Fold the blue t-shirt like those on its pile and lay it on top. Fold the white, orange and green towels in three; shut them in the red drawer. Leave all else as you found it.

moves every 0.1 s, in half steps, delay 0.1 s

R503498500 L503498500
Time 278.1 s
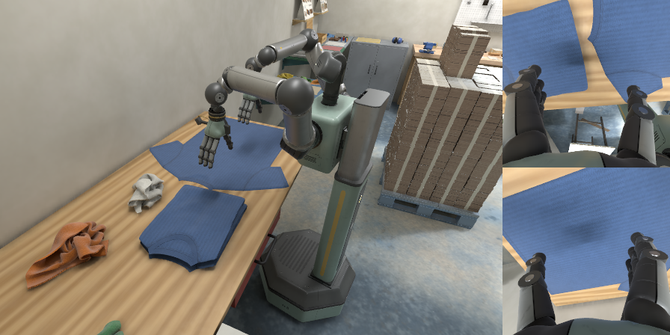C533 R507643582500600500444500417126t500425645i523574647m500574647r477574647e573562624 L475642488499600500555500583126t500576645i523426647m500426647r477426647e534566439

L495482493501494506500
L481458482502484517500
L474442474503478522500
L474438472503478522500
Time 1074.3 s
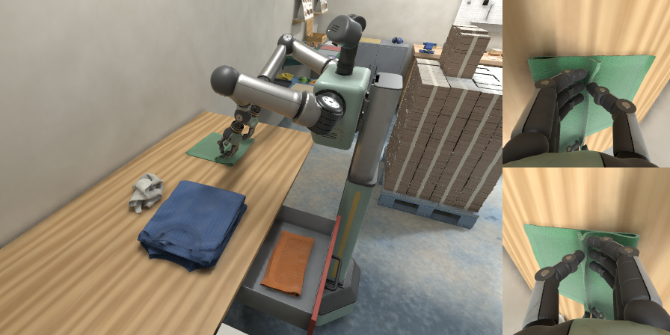C533 R494682605464592515585539465008t500487645i523511646m500512646r477512646e552572645 L474682558464592515415462535004t500512645i523490646m500490646r477490646e484573489

R498502503488500470500t500497500i500505500m500504500r500504500e492502491 L496500505488500473500t500504500i500496500m500495500r500496500
R496500502488500470500 L498500503490500471500t500502500m500497500r500498500
R496500502488500473500t500497500i500504500m500504500r500504500 L497502500490500471500t500505500i500495500m500494500r500495500
R497502500488500473500t500498500m500502500r500502500 L494502501488500473500t500502500i500498500m500498500r500498500
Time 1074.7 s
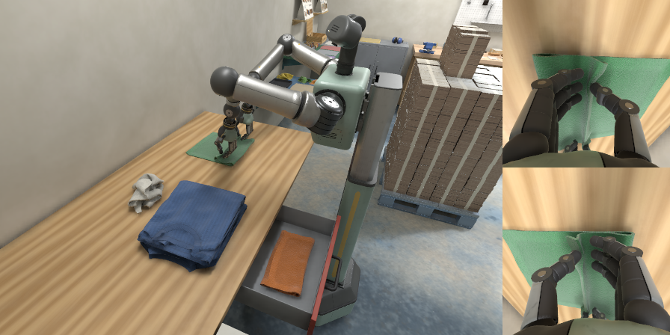C533 R494682605485599506591516463015t500483645i523515646m500515646r477515646e551572644 L473682559485599506409484537011t500515645i523487646m500486646r477486646e484574490

R496502499490500477500t500496500i500504500m500504500r500504500 L495500503490500477500t500504500i500496500m500496500r500496500
R494502501492500481500t500498500i500502500m500502500r500502500 L495502503491500480500t500502500i500498500m500498500r500498500
R495502503492500481500t500495500i500505500m500505500r500505500 L495504503492500481500t500505500i500495500m500495500r500495500
R495502503492500481500t500498500i500502500m500502500r500502500 L495502503492500481500t500502500i500498500m500498500r500498500
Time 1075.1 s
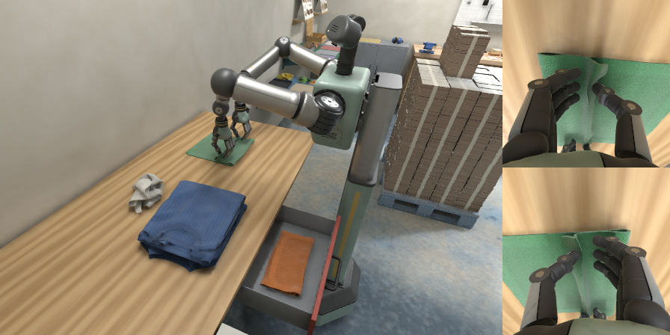C533 R493683605503600499593496462021t500480645i523519646m500519646r477519646e547575641 L472683559504600499408504538019t500519645i523483646m500483646r477483646e484577495

R496504505492502481500t500495500i500505500m500505500r500505500 L494502501491500483500t500505500i500495500m500496500r500496500
R495504503494500482500t500498500i500502500m500502500r500502500 L493504502492500484500t500502500i500498500m500499500r500498500
R489502504496500486500t500495500i500505500m500505500r500505500 L488504506494500488500t500505500i500495500m500495500r500495500
R481500505498500493500t500498500i500501500m500501500r500501500 L482500506498500493500t500502500i500499500m500498500r500498500
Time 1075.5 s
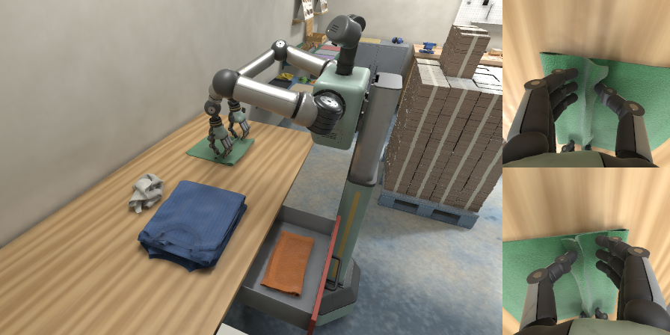C533 R491684606518598493591481463029t500476645i523523646m500523646r477523646e542578635 L471684559518598493409519537026t500523645i523479646m500479646r477479646e484580503

R479500507498500496500t500496500i500504500m500504500r500504500 L481498505498500496500t500505500i500496500m500495500r500496500
R481498508t500497500 L481498508t500504500i500496500m500496500r500496500
R483498509502500501500 L480498509t500504500
R481496508502500504500 L480496509502500504500
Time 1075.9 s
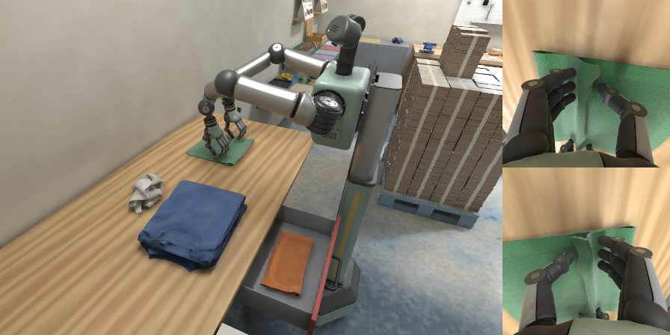C533 R487685608522597491590476463036t500473645i523526646m500526646r477526646e538580629 L466684561522597491410524537034t500527645i523475646m500475646r477475647e485581509

R480494509502500507500 L481494508502500507500
R484494508502500507500 L484494508502500507500
R492494504 L491494505
R499496502
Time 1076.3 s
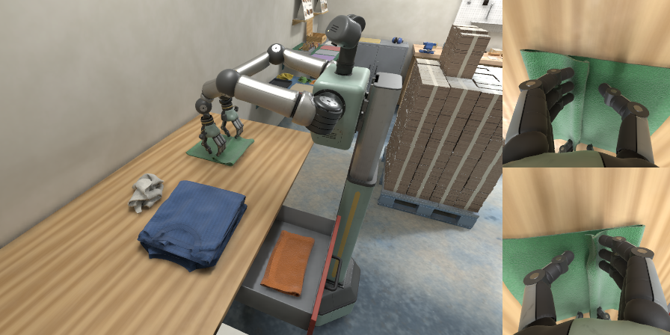C533 R482684610519598492591480463038t500471645i523527646m500527646r477527646e538580628 L461684563519598492409520537038t500529645i523473646m500473646r477473647e486581511

hold
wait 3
L504500498
hold
R506500499 L504498498
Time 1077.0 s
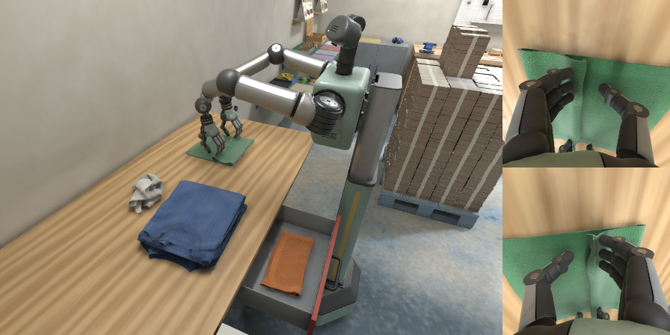C533 R481684610518598492591480463038t500471645i523527646m500527646r477527646e538580627 L461683564518598492409520537038t500529645i523473646m500473646r477473647e486581511

hold
hold
hold
R508500499506500512500i500499500m500499500r500499500 L508500493506500512500t500499500e494488475
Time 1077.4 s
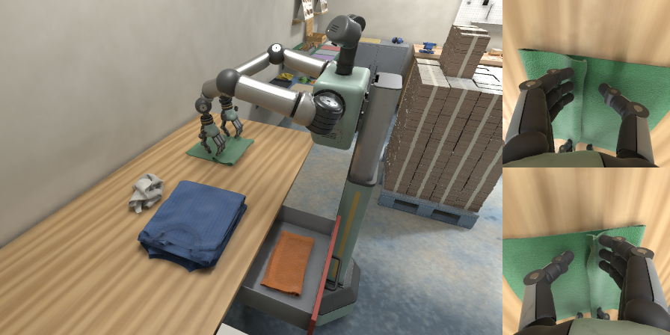C533 R482684610518598492591480463038t500471645i523527646m500527646r477527646e538580628 L461683563518598492409520537038t500529645i523473646m500473646r477473647e486581511

R514500498511500524500 L513500490510500526500
R519496495512500530500 L517498491512500530500
R521496493512500530500 L519498492513500528500
R518498494510500526500 L519498492511500524500
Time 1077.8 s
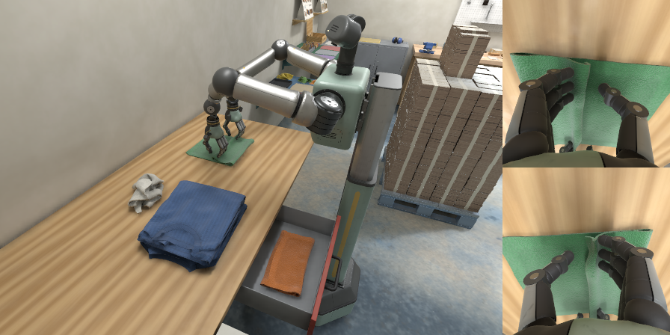C533 R484684610501600500593499462038t500471645i523527646m500527646r477527646e543577637 L463684562500600499408501538038t500528645i523473646m500473646r477473647e484577501

R516502492508500522500i500501500r500501500 L517500491509500520500t500501500
R517502491508500519500e513492513 L516502492508500519500
R517500491508500516500m500501500e509490507 L519502492508500516500i500499500
R519500492506500515500 L519498492506500515500
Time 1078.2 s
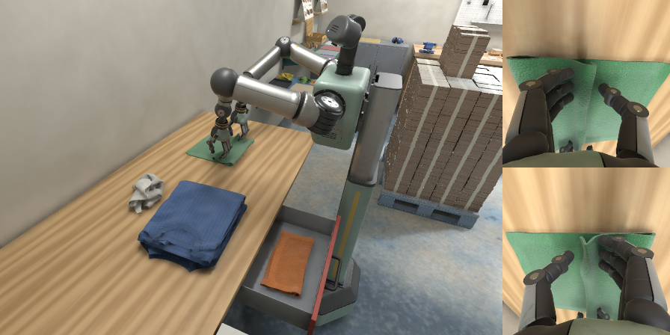C533 R487684608485599507591517463038t500471645i523527646m500527646r477527646e549575643 L466684561484599506409483538038t500529645i523473646m500473646r477473647e484576493

R519500492504500514500 L519498492506500512500
R512498497 L512498494502500507500
L504500498500500503500
hold
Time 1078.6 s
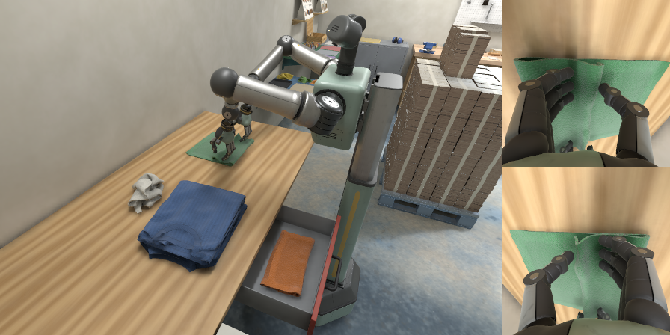C533 R490684607477597509590525463038t500471645i523527646m500527646r477527646e550573645 L469684559477597509410475537038t500529645i523472646m500473646r477473647e483575490

hold
hold
hold
R499486502 L497484498i500501500
R492474504 L490472497
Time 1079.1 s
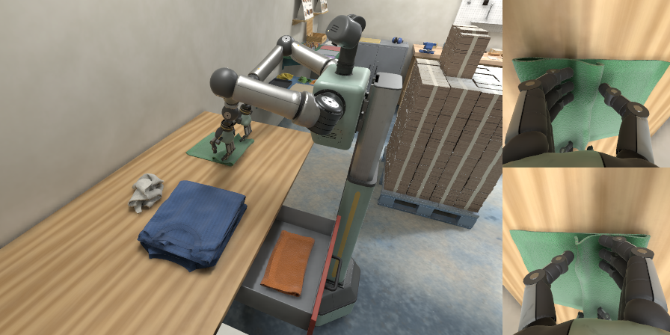C533 R490684607477597509590524463038t500471645i523527646m500527646r477527646e550573645 L469684560477597509410475537038t500529645i523472646m500473646r477473647e483575490

R484472508 L482472501500500497500
R480478509500500497500 L478480505
R476486511 L474486510
R473492512 L473492512
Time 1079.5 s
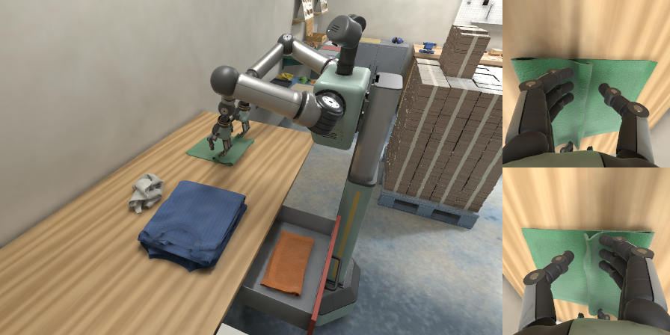C533 R486679609478597509590524463038t500471645i523527646m500527646r477527646e551571644 L465679560478597509410477537038t500529645i523473646m500473646r477473647e484573489

R473502512 L474500513
R477508510 L476508511
R488512506 L488512506
R500512500 L501512498
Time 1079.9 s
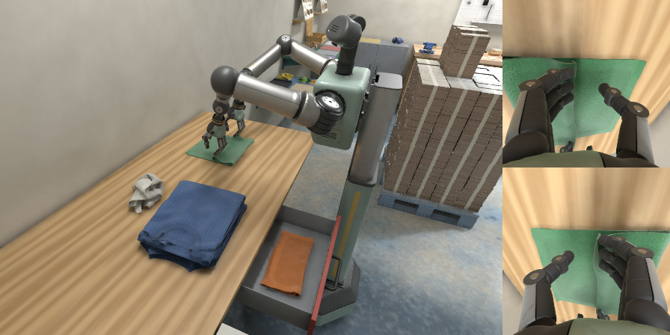C533 R480680611479597509590523463038t500471645i523527646m500527646r477527646e549573642 L458679563479597509410477537038t500529645i523473646m500473646r477473647e484574492

R510512497 L509512495
R514510496 L512510494e499504504
R514508496 L512508494e501500506
R515508494 L515506494
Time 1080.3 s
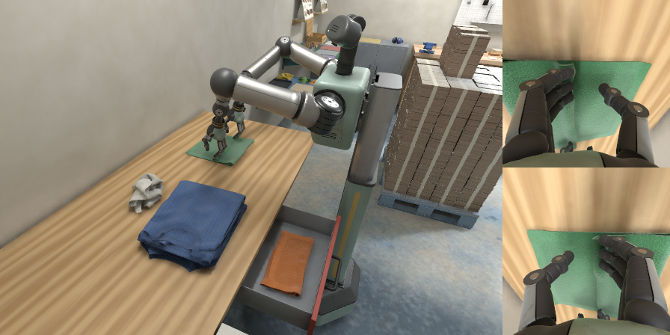C533 R481682611479597509590523463038t500471645i523527646m500527646r477527646e549574643 L459682562479597509410477537038t500529645i523473646m500473646r477473646e484575492

R516508492 L516508492
R515506494m500500501 L513506493
R517506495 L515504494
R518504494 L518502494r500499501
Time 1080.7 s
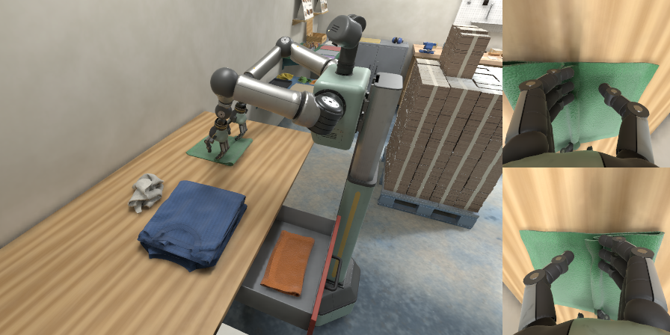C533 R484684610479597509590523463038t500471645i523527646m500527646r477526646e549575643 L462684561478597509410477537038t500529645i523473646m500473646r477474646e483575491

R518502494r500501501 L518502494r500498501
R515500494e500494497 L516502492
R510498497e498496496
L505500497
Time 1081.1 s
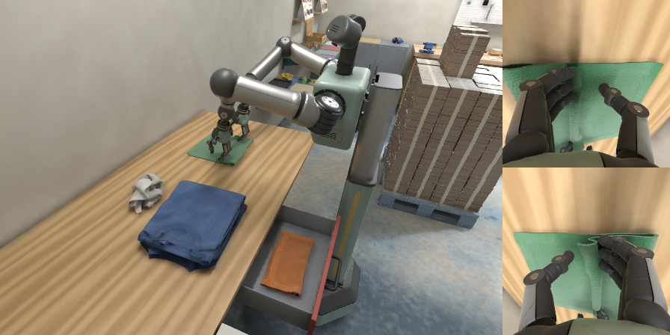C533 R487685609479597509590523463038t500471645i523527646m500527647r477526647e550574644 L465684560478597509410477537038t500529645i523473646m500473646r477474647e483575490

R501500498 Lr500498500
Rr500502500 Lm500499501
hold
hold
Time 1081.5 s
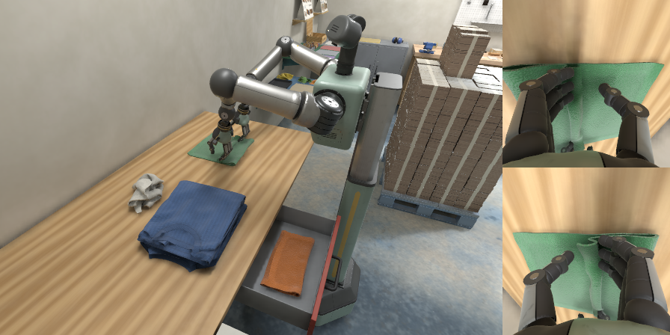C533 R487685608479597509590523463038t500471645i523527646m500527647r477527647e550574644 L466685559478597509410477537038t500529645i523473646m500473647r477473647e483575490

R493496502500500497500i500499501 L492498504498500496500t500499500r500499500
R484496508497500495500 L483496509498500493500
R480496509i500499500 L477496510498500496500
R478498511r500500501 L478498508m500501500r500501500
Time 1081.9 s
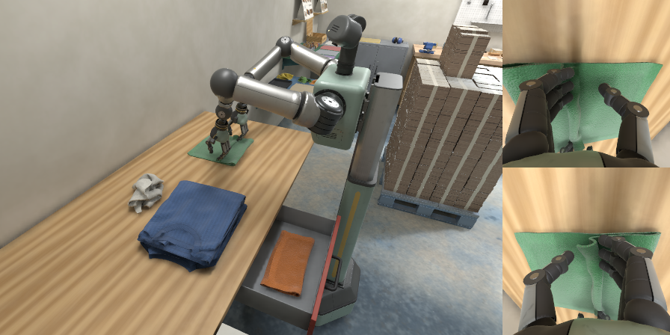C533 R485685609481598508590520463038t500471645i523527647m500527647r477528647e549575643 L463684560482598508409480537038t500528645i523473646m500473647r477472647e483576491

R480498509 L481498508
R481498508r500499500 L481498511
R481498508r500498500 L480500509r500501500
R480500509 L480500509
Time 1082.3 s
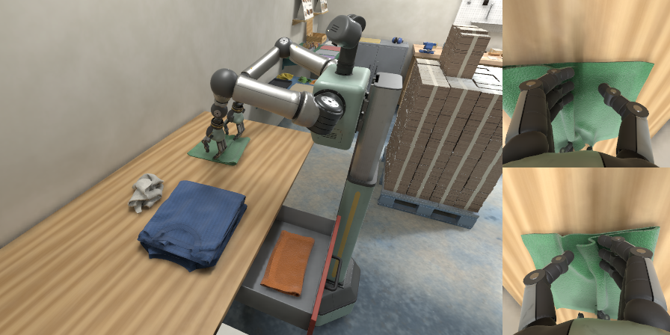C533 R480684612481598507591520463038t500471645i523526647m500527647r477528647e548575642 L458684563482598508409480537037t500528645i523473646m500473647r477472647e483577493

R480500509 L480500509
R480500509r500499499 L480498509
R479500507r500499499 L480498509
R479498507 L480498509
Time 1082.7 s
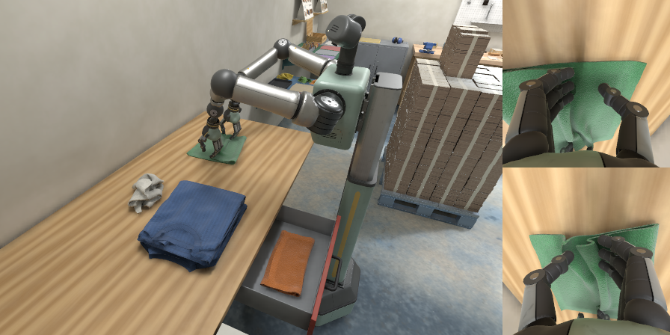C533 R475685614481598507591520463038t500471645i523526647m500527647r477527647e546577641 L453684565482598508409480537037t500528645i523473646m500473647r477473647e483578496

R480496509500500500500 L481496508
R481492511 L483492509
R483488509 L484488508
R486486504 L485486506
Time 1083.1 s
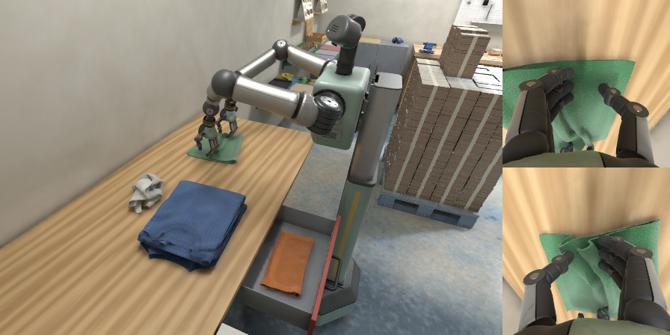C533 R470684616481598507591520463038t500471645i523526647m500527647r477526646e544578639 L449684567482598508409480537037t500528645i523473646m500473647r477473647e484578498

R493490502 L492490504
hold
hold
R500498500t500499500i500502500m500501499r500502500
R499496502502500501500
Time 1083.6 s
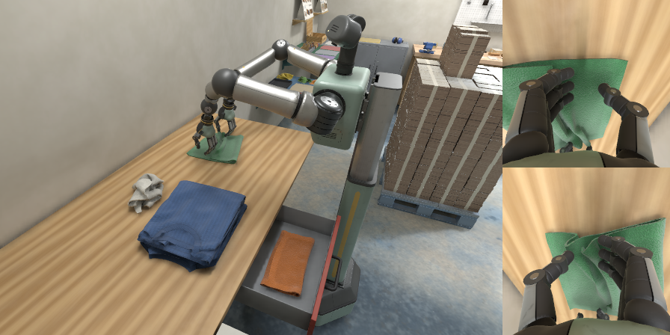C533 R469682616481598507591520463038t500471645i523526647m500527647r477526646e544577638 L447682567482598508409480537037t500528645i523473646m500473647r477473647e484578499

Rt500496500i500505500m500504500r500505500
R500496500500500503500t500498500i500502500m500502500r500502500
R499496502t500495500i500504500m500504500r500504500
R499496502502500501500t500498500i500501500m500502500r500501500
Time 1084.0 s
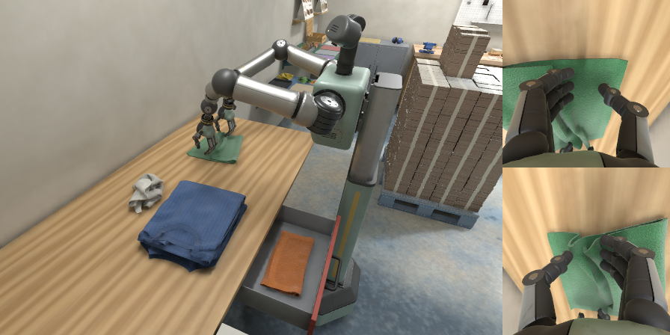C533 R468682617480598508590521463042t500469645i523530647m500529647r477530646e544577638 L447682567482598508409480537037t500528645i523473646m500473647r477473647e484578499

R499498502502500501500t500495500i500504500m500505500r500504500
R500498500500500503500t500498500i500501500m500502500r500501500
R500498500t500495500i500505500m500504500r500505500
R499498502500500500500t500498500i500502500m500501500r500502500
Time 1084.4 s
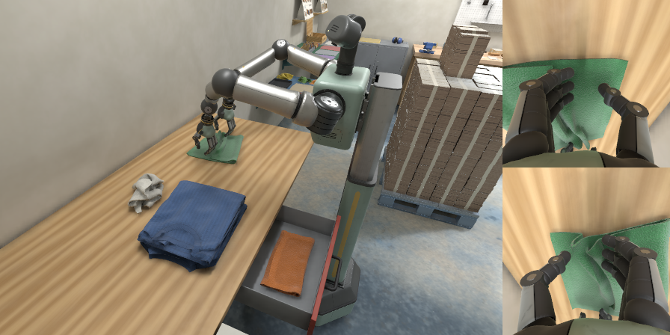C533 R467682617479597509590523463049t500466645i523532647m500533646r477532646e544577638 L447682567482598508409480537037t500528645i523473646m500473647r477473647e484578499

R496504502497502490500t500496500i500505500m500504500r500505500
R494512501492502481500t500499500i500501500m500502500r500501500
R494516501490502477500t500495500i500504500m500505500r500504500
R493516502490502477500t500493500i500507500m500507500r500507500
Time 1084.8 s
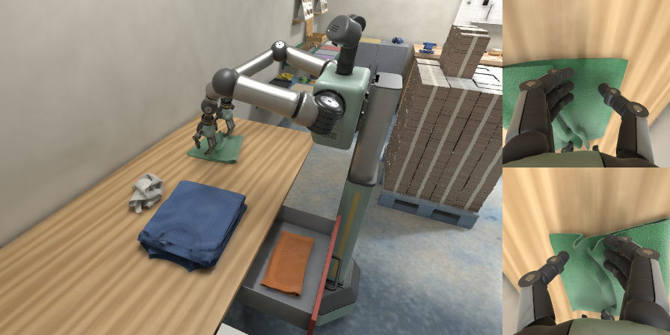C533 R466683618486599506591515462055t500463645i523536647m500536646r477536646e541579634 L447682568481598508409480537037t500528645i523473646m500473647r477473647e484578499

R497520500490504477500m500507500e462554442
R501522498491504480500t500499500i500501500m500501500r500501500e466554440
R505514497494504488500t500498500i500502500m500501500r500502500e478536460
R507502495t500498500m500501500r500502500e492512484
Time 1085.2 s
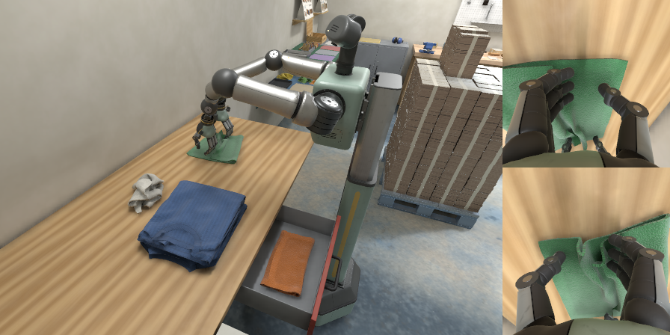C533 R465688618503600498591496459066t500458645i523541647m500542646r477541646e534588624 L447682567482598508409480537037t500528645i523473646m500473647r477473647e484578499

R511504496t500494500i500506500m500505500r500507500
R511502496t500497500i500502500m500502501r500504501
R510502497t500494500i500505500m500506501r500508501
R508502496502502501500t500496500i500503500m500503500
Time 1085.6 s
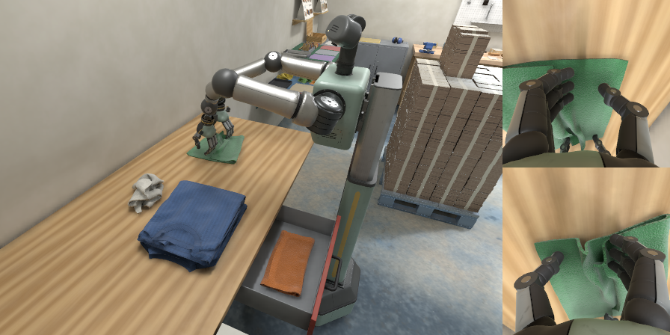C533 R466688617505600497591494458073t500454645i523544647m500544646r477543646e534588623 L447682567482598508409480537037t500528645i523473646m500473647r477473647e484578499

R508502496t500493500i500507500m500507500r500509500
R511502496t500495500i500504500m500504500r500507500
R510502497t500492500i500506500m500507500r500509500
R508502496t500495500i500502500m500504500
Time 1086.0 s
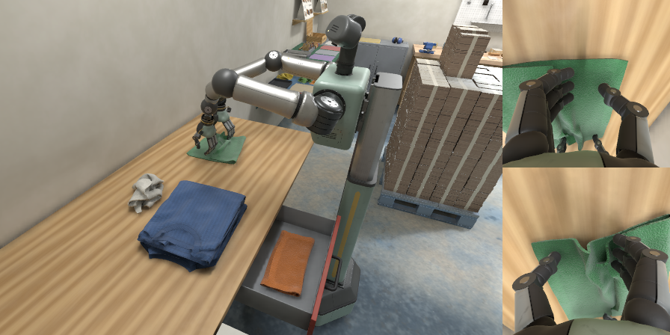C533 R467688616505600498590495458083t500449645i523549647m500550647r477549647e535588624 L447682567482598508409480537037t500528645i523473646m500473647r477473647e484578499

R508502496502502501500t500492499i500504500m500507499r500509499
R510502497t500495499i500501500m500503499r500506499
R510502497t500492499i500505500m500506499r500508498
R508502496t500495500i500502500m500503500r500505499
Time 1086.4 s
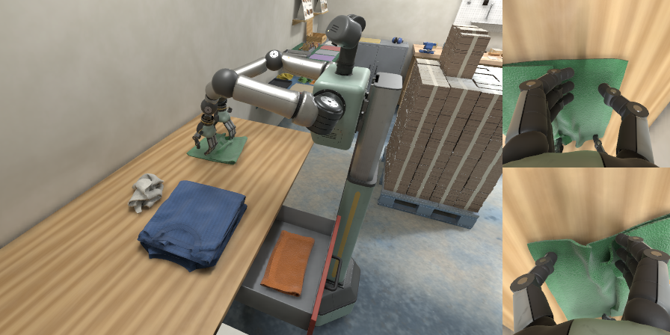C533 R468688616504600498590495457095t500443645i523552647m500556646r477556647e535587626 L447682567482598508409480537037t500528645i523473646m500473647r477473647e484578499

R508502496t500493499i500506500m500505500r500507499
R508500496500502503500t500496500i500504500m500502500r500504500
R510500497t500494499i500507499m500504500r500506499
R510502497t500497500m500501500r500503500
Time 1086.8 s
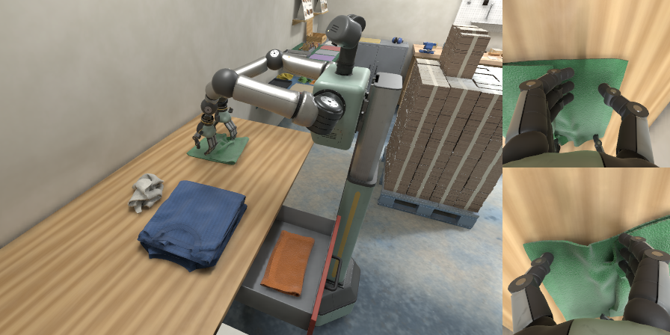C533 R469688615504600498590496456106t500437644i523557647m500561646r477561646e536587627 L447682567482598508409480537037t500528645i523473646m500473647r477473647e484578499

R508500496t500495499i500508499m500504500r500506499
R508500496t500497500i500505499m500501500r500503500
R508500496502502501500t500495500i500506500m500504501r500506500
R508500496t500497501i500500501m500501501r500503501
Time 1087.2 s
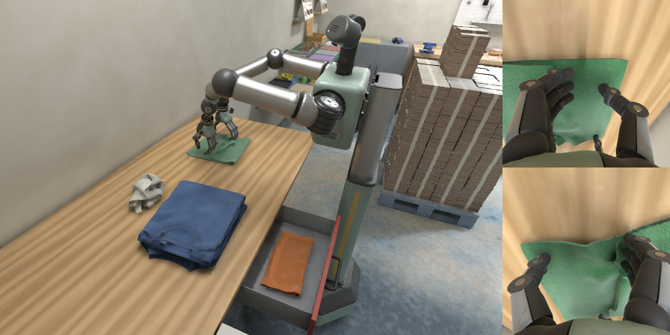C533 R470688614504600498590496456115t500433643i523564646m500565646r477565646e537586629 L447682567482598508409480537037t500528645i523473646m500473647r477473647e484578499

R508500496t500495500i500502501m500504501r500506500
R508500496t500498500i500500501m500501500r500504500
R508500496t500496500i500504500m500505500r500508499
R508500496502502501500t500496501i500506500m500508500r500510499
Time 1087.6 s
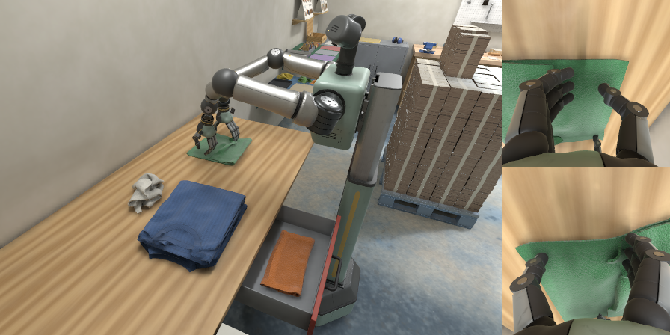C533 R471688614503600498589496455122t500429644i523566647m500569647r477568646e537586629 L447682567482598508409480537037t500528645i523473646m500473647r477473647e484578499

Rt500497501i500507500m500509499r500511498
Rt500501502i500505500m500506499r500508498
Rt500503502
Rt500504502r500501500
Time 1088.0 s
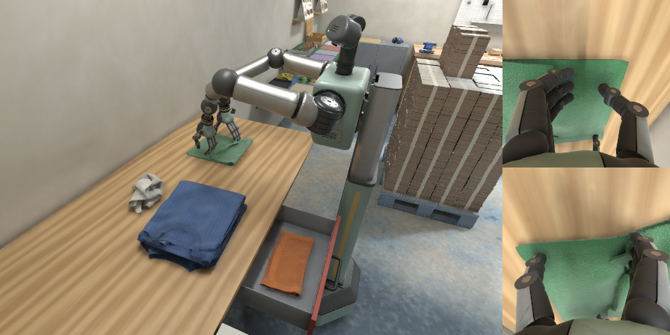C533 R472688613503600499589497454126t500426645i523573647m500578646r477579645e538586630 L447682567482598508409480537037t500528645i523473646m500473647r477473647e484578499

Rt500504502m500499501r500499501
Rt500504502m500498501r500497501
Rm500496501r500496501
R508496499498498499500t500502501i500499501m500495502r500494502
R514490498498496499500t500506502i500496502m500493502r500492503
R516484500t500511503i500493502m500491502r500490503
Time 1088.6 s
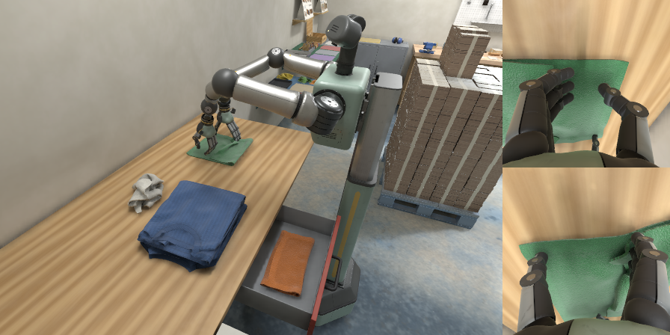C533 R472688613503600499589497455126t500428646i523574647m500576646r477577646e538585631 L447682567482598508409480537037t500528645i523473646m500473647r477473647e484578499

R514478498500496500500t500512503i500493502m500492502r500492502
R514482496500496500500
R514488496500496500500t500506501i500497501m500497501r500497501
R511492499t500489496i500504498m500504498r500504498 L501498498
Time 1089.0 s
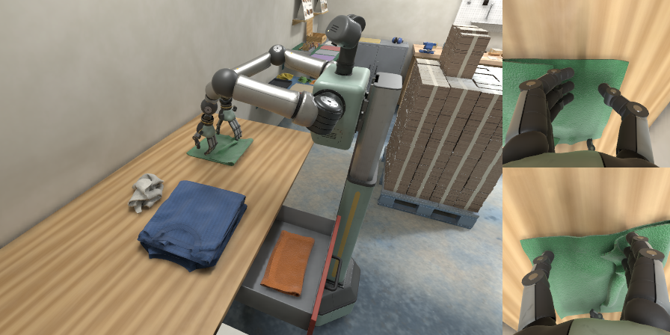C533 R475684613503600498590496457111t500438649i523567649m500567649r477567649e540582633 L447682568482598508409480537037t500528645i523473646m500473647r477473647e484578499

R511492499t500492495i500501497m500501497r500501497
R510492497502498501500t500494496i500498498m500497498r500498498
R511492496t500500498i500498499m500498499r500498499
R511494496t500503499i500497500m500496500r500496500
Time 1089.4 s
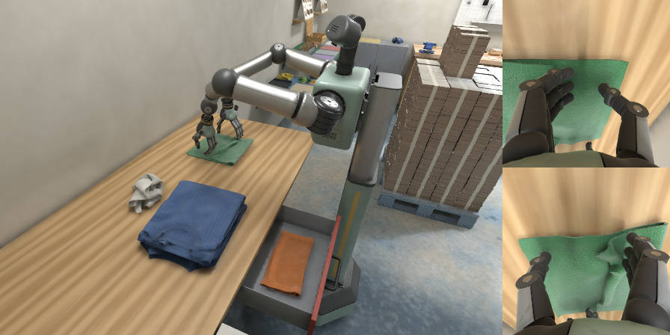C533 R477683612503600499591497459116t500433646i523567647m500566647r477567647e541581635 L447682567482598508409480537037t500528645i523473646m500473647r477473647e484578499

R511494499499498502500t500504499i500496499m500496499r500496499
R511492499500496503500m500496500r500496500
R510492497t500503500i500496500m500496500r500496500
R511492496t500505500i500495500m500495500r500495500
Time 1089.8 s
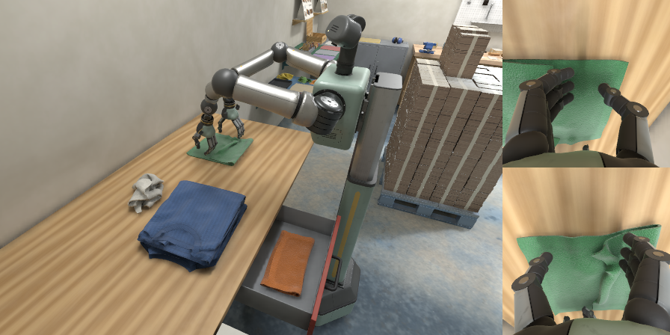C533 R479682612502600499592498460107t500437645i523562647m500561647r477561647e543579637 L447682567482598508409480537037t500528645i523473646m500473647r477473647e484578499

R511492496500498500500t500503500i500495500
R511492496t500505500i500495500m500495500r500495500
R510494497502498501500t500505500i500495500m500495500r500495500
R508496499t500502500i500495500m500495500r500495500
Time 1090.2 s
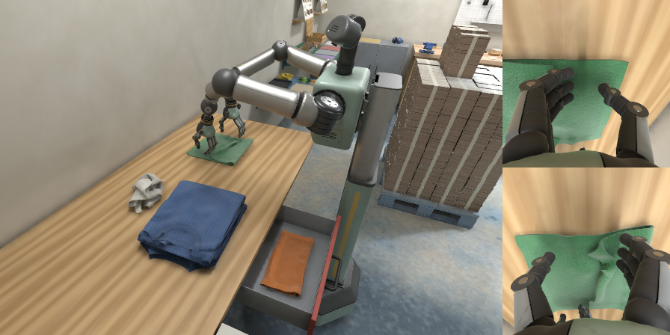C533 R481680611501600499592498461098t500441645i523557647m500556647r477557647e544578638 L447682567482598508409480537037t500528645i523473646m500473647r477473647e484578499

Rt500502500
Rt500503500
Rt500504500
Rt500501500i500498500m500498500r500498500
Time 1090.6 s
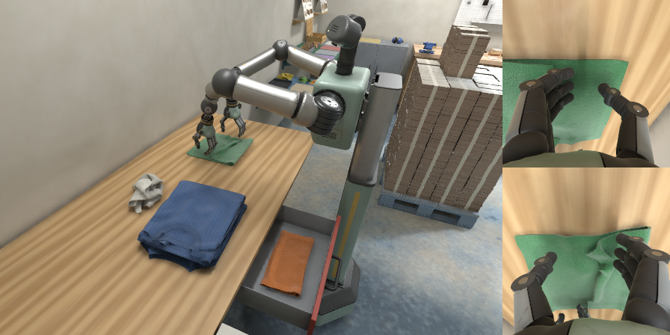C533 R481680611501600500592499462090t500444645i523552647m500552647r477552647e544578638 L447682567482598508409480537037t500528645i523473646m500473647r477473647e484578499

Rt500501500i500499500m500499500r500499500 L492500504496500492500
Rt500502500i500499500r500499500 L476502511492500481500
Rm500501500 L468502515489500476500
L466504517488500473500e531540612
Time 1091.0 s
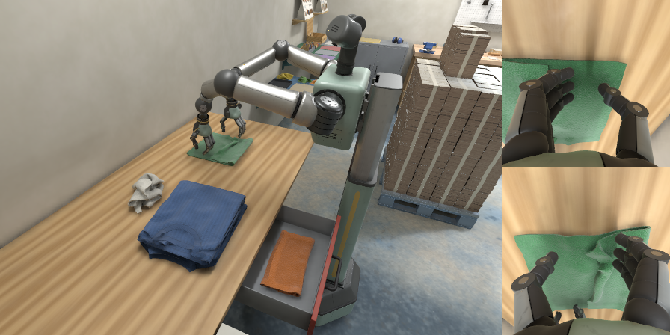C533 R481680611501600500592499462088t500446645i523551646m500551647r477551647e544578638 L443683569491600504408490538037t500528645i523473646m500473647r477473647e485580505

R503498500 L476500514492500478500e534542602
L491492511e522524553
hold
L502496494
